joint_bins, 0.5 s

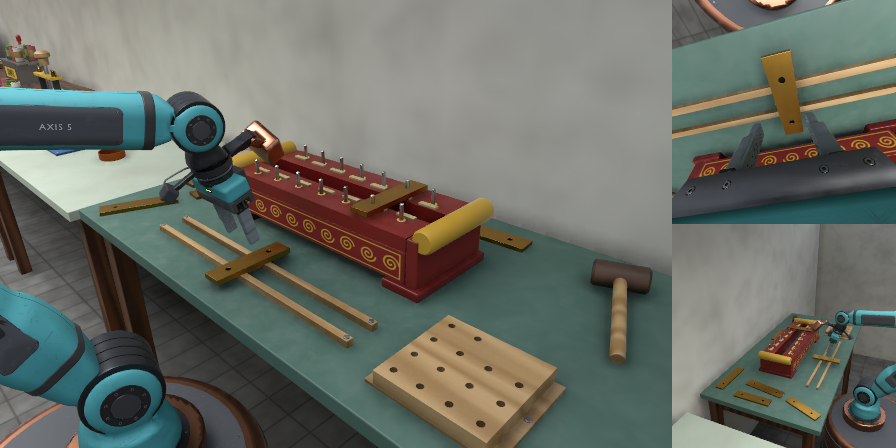R joints 9 -40 140 4 64 -15, 321 -28 856, 28 2 -96, -7 100 0, 60. Camera -94 -809 1280, 57 70 -43, 76 -65 -3

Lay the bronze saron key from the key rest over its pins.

119 142 140 123 113 138 148
